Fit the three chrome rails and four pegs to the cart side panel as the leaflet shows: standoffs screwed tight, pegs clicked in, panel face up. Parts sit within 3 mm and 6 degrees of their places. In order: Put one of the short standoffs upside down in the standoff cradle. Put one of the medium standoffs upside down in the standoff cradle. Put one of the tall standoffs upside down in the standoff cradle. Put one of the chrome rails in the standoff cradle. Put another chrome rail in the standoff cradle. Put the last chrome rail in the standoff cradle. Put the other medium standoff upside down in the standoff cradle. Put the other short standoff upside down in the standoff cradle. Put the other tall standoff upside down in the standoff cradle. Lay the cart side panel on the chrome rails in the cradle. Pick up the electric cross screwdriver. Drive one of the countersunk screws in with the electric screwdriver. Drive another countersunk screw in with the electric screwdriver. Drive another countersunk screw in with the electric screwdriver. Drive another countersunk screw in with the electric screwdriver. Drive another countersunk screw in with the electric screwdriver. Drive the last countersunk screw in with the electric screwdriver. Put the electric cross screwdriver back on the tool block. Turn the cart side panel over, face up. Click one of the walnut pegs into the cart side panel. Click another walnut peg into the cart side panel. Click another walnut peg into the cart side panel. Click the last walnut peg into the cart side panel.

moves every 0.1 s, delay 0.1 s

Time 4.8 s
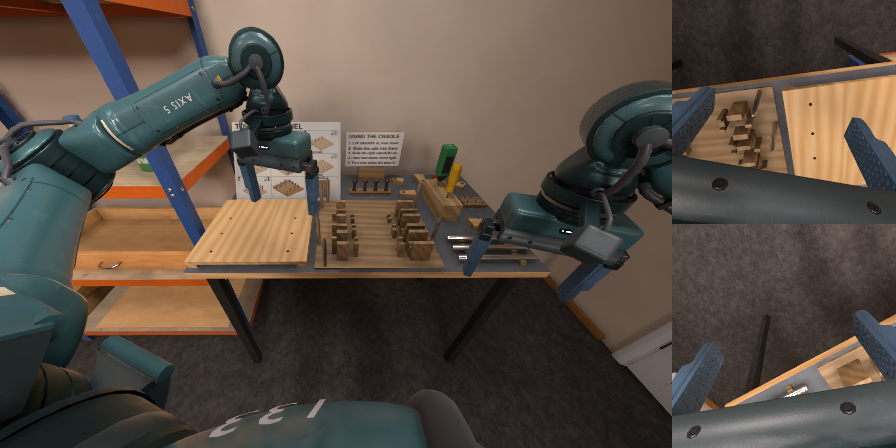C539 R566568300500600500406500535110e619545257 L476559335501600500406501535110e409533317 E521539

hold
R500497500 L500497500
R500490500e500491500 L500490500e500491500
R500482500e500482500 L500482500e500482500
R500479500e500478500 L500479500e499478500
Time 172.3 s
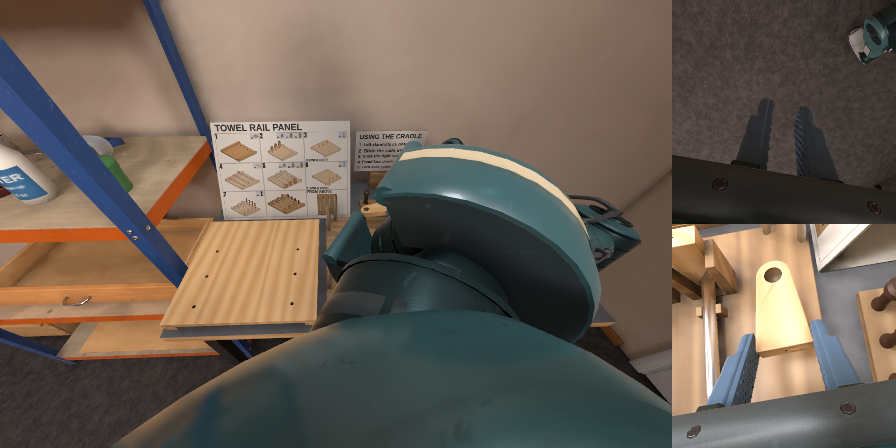C545 R539605375444583506498492600044e595558302 L395593164500600500595500530019e442537106 E438545

R514450494499514466500e507443510
R515453491493508464500e497446527
R516457487490503462500e488452535
R518463480491499461500e485460532
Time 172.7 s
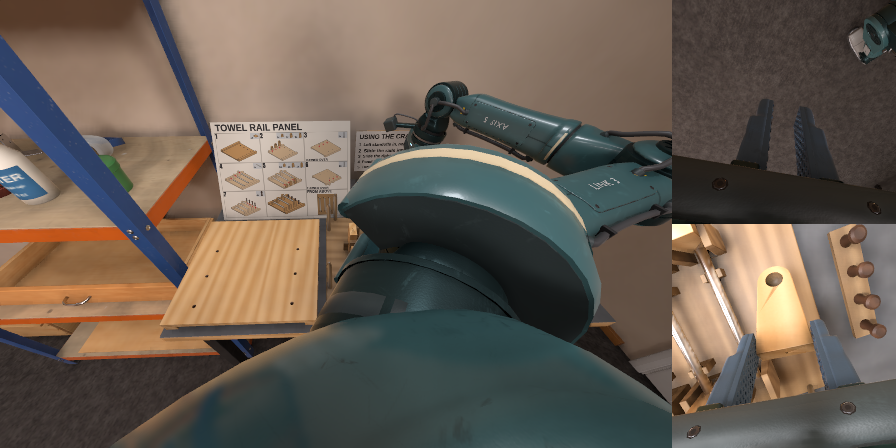C545 R545584372494600505508496600044e595536310 L395593164500600500595500530019e442537106 E438545

R519473474493496461500e485465524
R519496470495495462500e484461518
R516518468497494464500e481467520
R513526473499494470500e480475522
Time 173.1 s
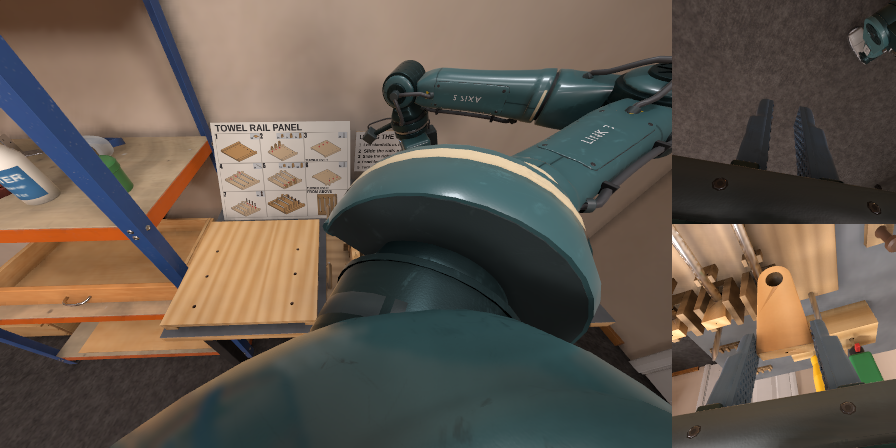C545 R553581360548588500500500600044e588520319 L395593164500600500595500530019e442537107 E438545

R511525481500496479500e480480521
R509523488500498489500e483483515
R507521493e490491508
R504514497
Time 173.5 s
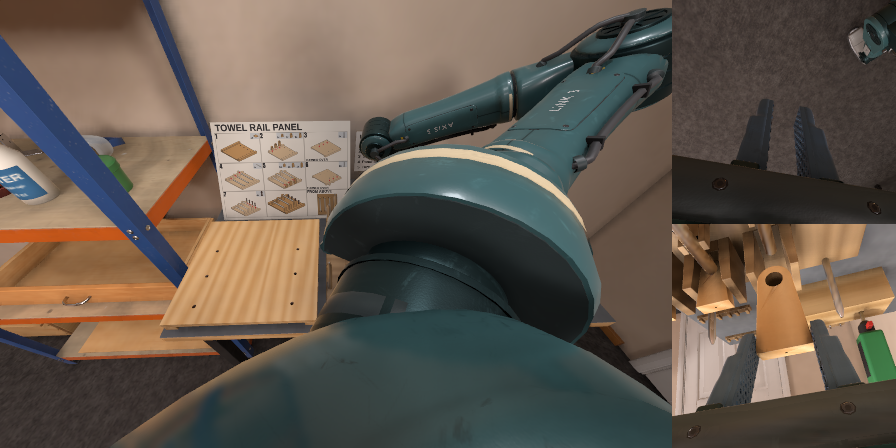C545 R556591354565576503496500600044e581514326 L395593164500600500595500530019e442537106 E438545

hold
hold
hold
R510506500
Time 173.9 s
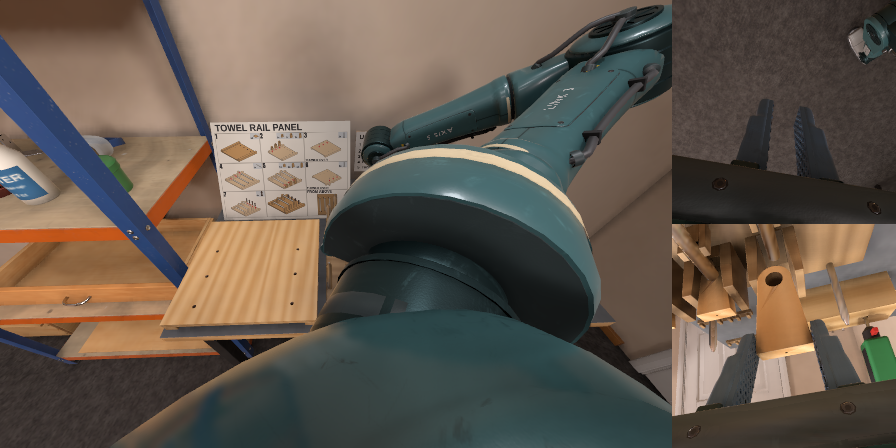C545 R557593354564576503496500600044e581514326 L395593164500600500595500530019e442537106 E438545

R520512500
R526516501
R527517501
R523520500500501500500
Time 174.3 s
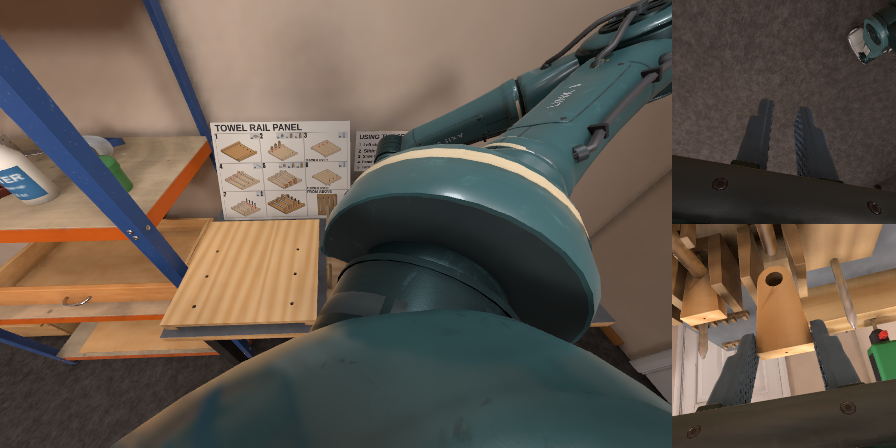C545 R567599354565576503496500600044e582511323 L395593164500600500595500530019e442537106 E438545

R517521500
R509522500e499508507
R504521500
R500517500
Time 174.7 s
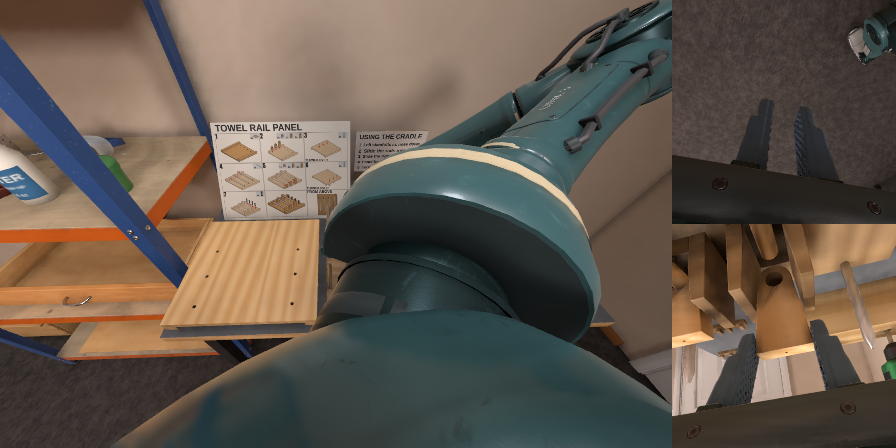C545 R571609354565576503497499600044e581514325 L395593164500600500595500530019e442537106 E438545

R500512499
hold
R500502499
hold
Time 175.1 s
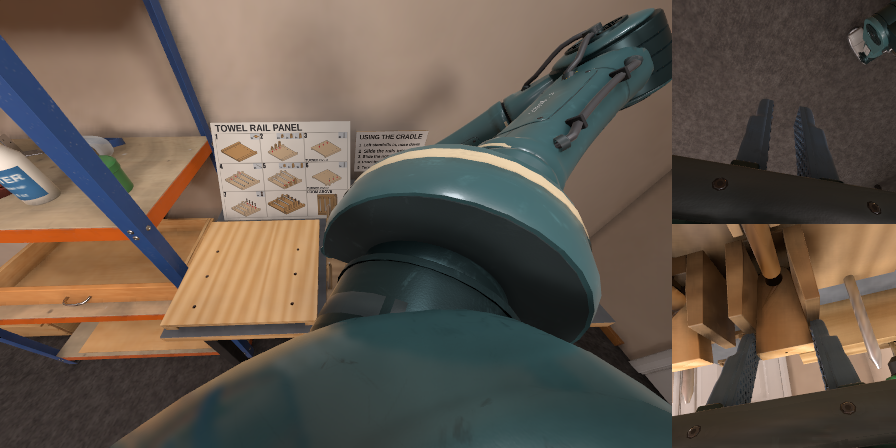C545 R572611354565576503496499600044e581515327 L395593164500600500595500530019e442537106 E438545

hold
R499500499
R498500500
R495500500
R493500499
R492500499
R493500499
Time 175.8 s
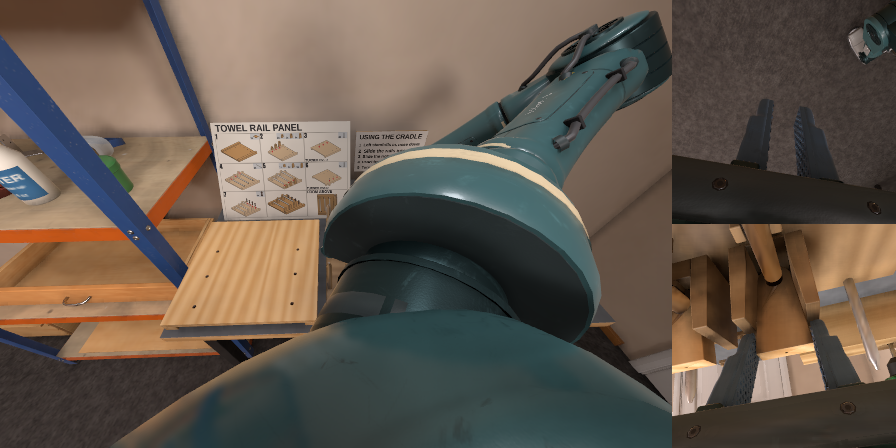C545 R570611354565576503496499600044e580516328 L395593164500600500595500530019e442537106 E438545

R493500499
R494500500
hold
hold
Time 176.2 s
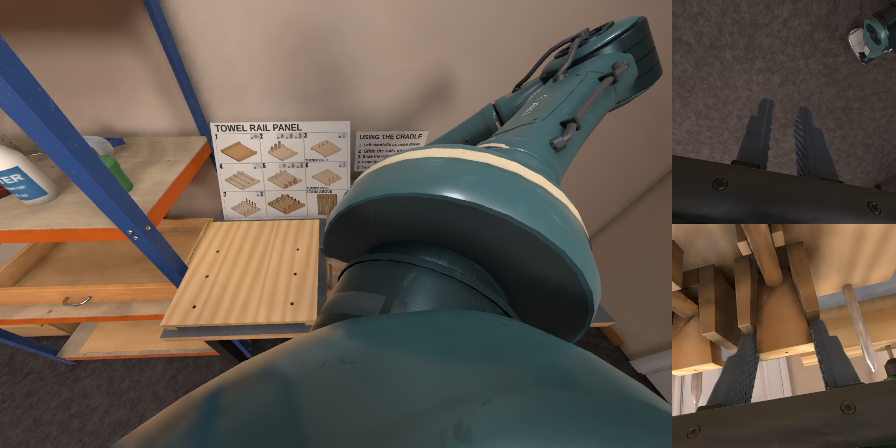C545 R567611354565576503496500600044e579517329 L395593164500600500595500530019e442537106 E438545

hold
R499500500500500503500
R498499500500500505500
R499499500500500504500
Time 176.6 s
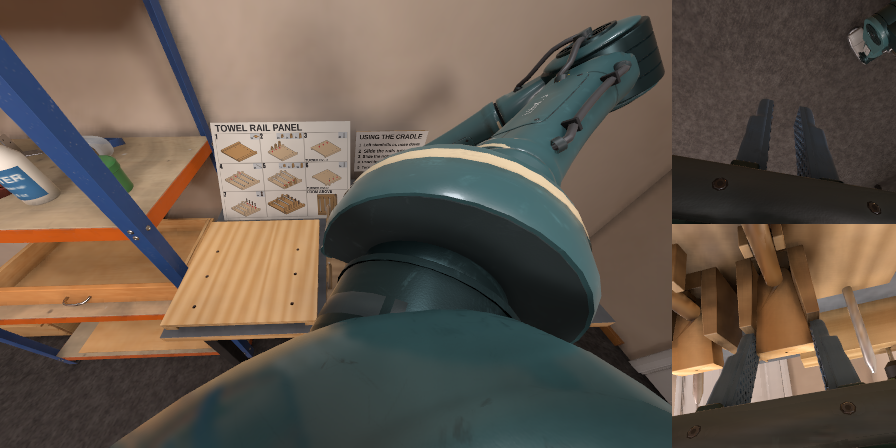C545 R567611354562578503496499600044e580516328 L395593164500600500595500530019e442537106 E438545

hold
hold
R499500500500500500514
R499500500500500500510
